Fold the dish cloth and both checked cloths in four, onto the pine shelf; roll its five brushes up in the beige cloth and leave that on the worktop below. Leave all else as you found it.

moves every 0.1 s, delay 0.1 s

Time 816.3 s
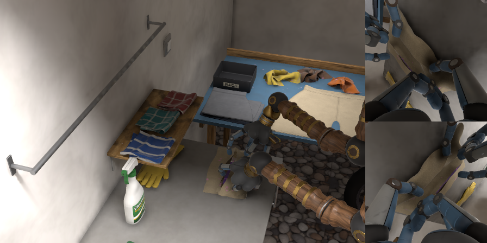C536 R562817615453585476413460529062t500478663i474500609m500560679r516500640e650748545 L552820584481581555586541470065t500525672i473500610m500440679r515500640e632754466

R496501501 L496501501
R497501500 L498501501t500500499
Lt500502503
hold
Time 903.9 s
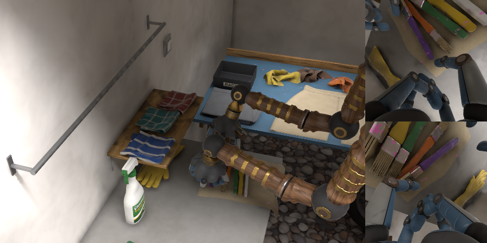C536 R533816624466591478409473531032t500464674i474500609m500515679r517500640e648754587 L520812578491592538595520475042t500542676i473500610m500480679r515500640e610752489

R501496504498500499500
R502498504498500499500
R503499506498499499500
R504500509499499499500
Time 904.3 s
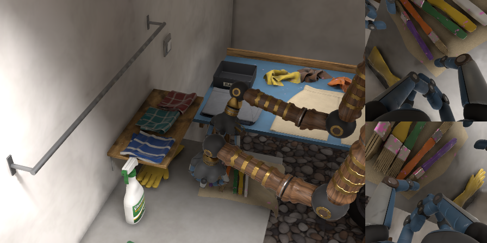C536 R534815626467591475408476532032t500464674i474500609m500515679r517500640e646753589 L520812578491592538595520475042t500542676i473500610m500480679r515500640e610752489

R504500510499500499500
R504500510499500499500
R505500510499499499500
R504501507499500499500
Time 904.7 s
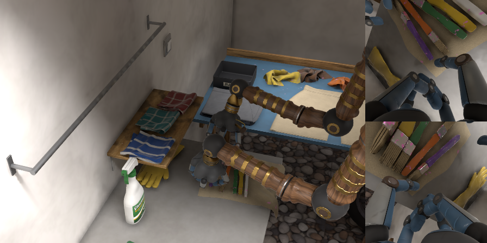C536 R535816631469591472408478531032t500464674i474500609m500515679r517500640e643753591 L520812578491592538595520475042t500542676i473500610m500480679r515500640e610752489

R503502505499500499500
R502503503
R502505502
R502507501
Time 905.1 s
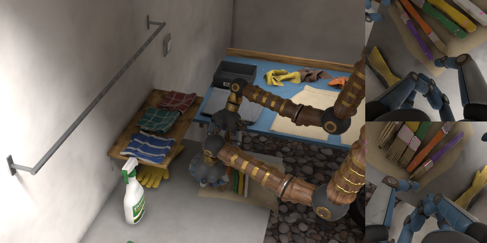C536 R536817634470591471407480531032t500464674i474500609m500515679r517500640e642752593 L520812578491592538595520475042t500542676i473500610m500480679r515500640e610752489

R501506500
R501505499
R501505499
hold
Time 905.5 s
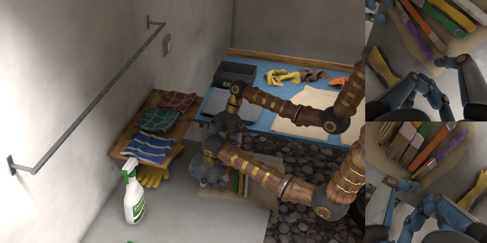C536 R537820635470591471407480531032t500464674i474500609m500515679r517500640e642752593 L520812578491592538595520475042t500542676i473500610m500480679r515500640e610752489

hold
R501499499
hold
hold
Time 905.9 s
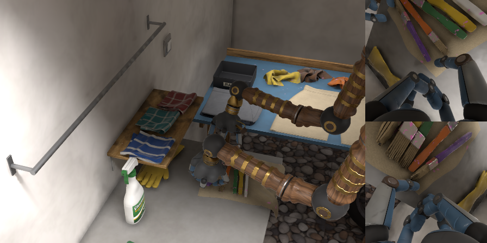C536 R537821635470591471407480531032t500464674i474500609m500515679r517500640e642752593 L520812578491592538595520475042t500542676i473500610m500480679r515500640e610752489

R501500499
hold
R501500499
R500501499
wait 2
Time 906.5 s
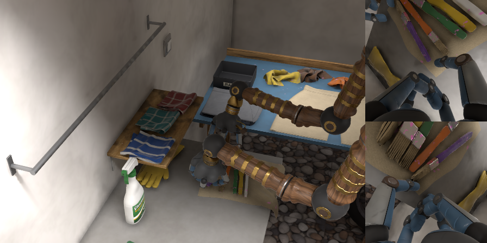C536 R537821635470591471407480531031t500465673i474500609m500515679r517500640e642752593 L520812578491592538595520475042t500542676i473500610m500480679r515500640e610752489

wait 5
L500499500500500499500
L500499502500500498500
L500499503500501498500
L501499503499501498500
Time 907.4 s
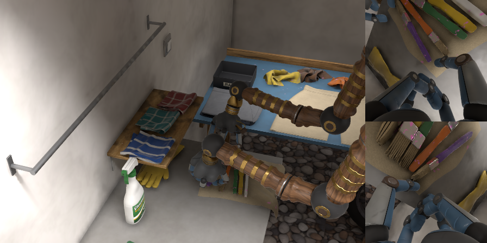C536 R537821635470591471407480531031t500465673i474500609m500515679r517500640e642752593 L520812578492592538595519475042t500542676i473500610m500480679r515500640e609751490

L501499504499501497500
L501499504500501497500e495496514
L500500504500501497500
L501500506500501497500
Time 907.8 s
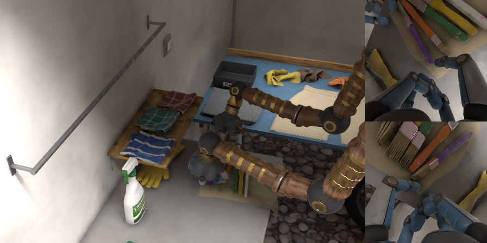C536 R537821635471591471407480531031t500465673i474500609m500515679r517500640e642752593 L520812581497593537595514473042t500542676i473500610m500480679r515500640e608750494

L501499506499501497500
L502499506499501497500
L502499507500501496500
L502500507500502496500
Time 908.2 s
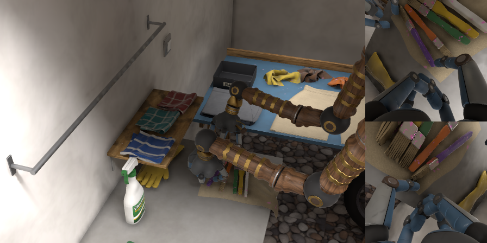C536 R537821635471591471407480531031t500465673i474500609m500515679r517500640e642752593 L520812584502593536595509471042t500542676i473500610m500480679r515500640e605748499

L502500508500502496500
L502499508499501496500
L503500508499501496500
L504500509499501495500
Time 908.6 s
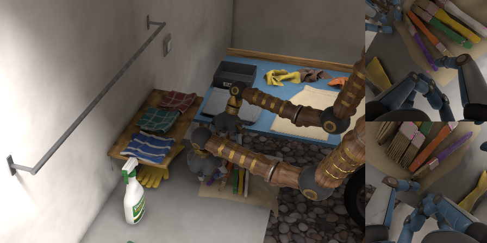C536 R537821635471591471407480531031t500465673i474500609m500515679r517500640e642752593 L521813588509593536595503469042t500542676i473500610m500480679r515500640e602746504

L504501510499501495500
L504501511499500496500
L505503512499500496500
L506504511499500495500
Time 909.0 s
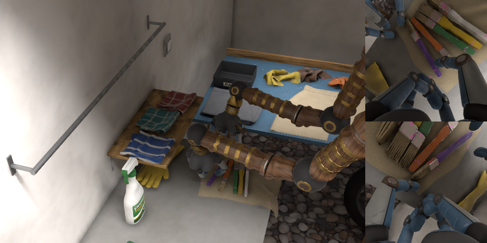C536 R537821635470591471407480531031t500465673i474500609m500515679r517500640e642752593 L523813592515593534595496468042t500542676i473500610m500480679r515500640e598742509

L505505509499500495500
L505506507498500496500
L505508505499500497500
L506510501499500497500
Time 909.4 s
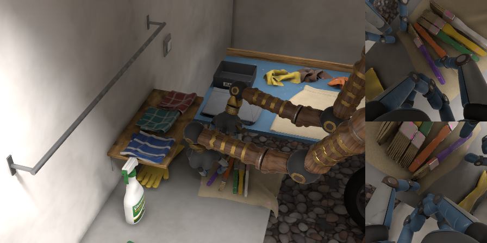C536 R537821635471591471407480531031t500465673i474500609m500515679r517500640e642752593 L525816597523592532594488468042t500542676i473500610m500480679r515500640e594738515

L507508499499500497500
L508504498499500498500
L509501497500500498500
L510499497500500498500
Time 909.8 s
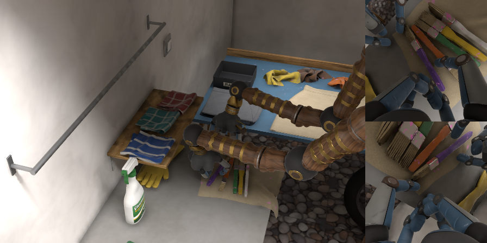C536 R537821635471591471407480531031t500465673i474500609m500515679r517500640e642752593 L528820598527592530593483468042t500542676i473500610m500480679r515500640e593737516

L510499497499500498500
L510499497499500498500
L510499496500500498500
L511499496500500498500
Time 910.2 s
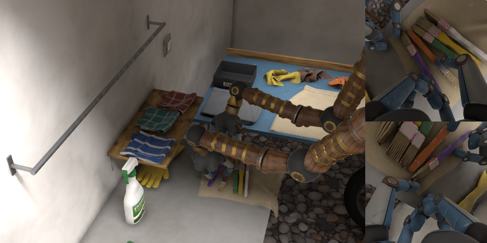C536 R537821635470591471407480531031t500465673i474500609m500515679r517500640e642752593 L533820597529591529593480469042t500542676i473500610m500480679r515500640e595739515

L511500496
L510499496500500498500
L510499496499500498500
L509499496
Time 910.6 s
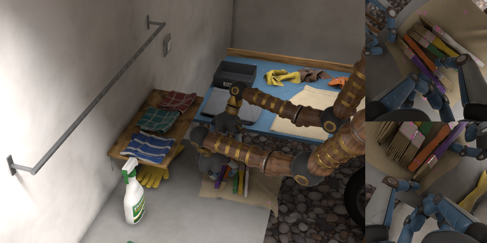C536 R537821635470591471407480531031t500465673i474500609m500515679r517500640e642752593 L537820596532590529592478469042t500542676i473500610m500480679r515500640e597740513

L509499496500500499500
L508499496500500498500
hold
hold
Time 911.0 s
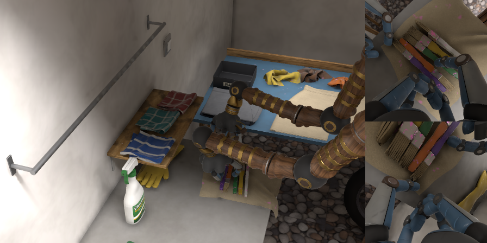C536 R537821635470591471407480531031t500465673i474500609m500515679r517500640e642752593 L541820594533590528592476469042t500542676i473500610m500480679r515500640e599742511

L501499499
hold
hold
R499500499
R497501500
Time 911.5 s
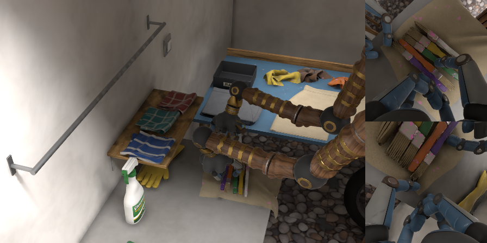C536 R537821635470591471407480531031t500465673i474500609m500515679r517500640e642752593 L541820594534590528592475469042t500542676i473500610m500480679r515500640e599742511

R496501500
R495501501
R493501501
R492501502
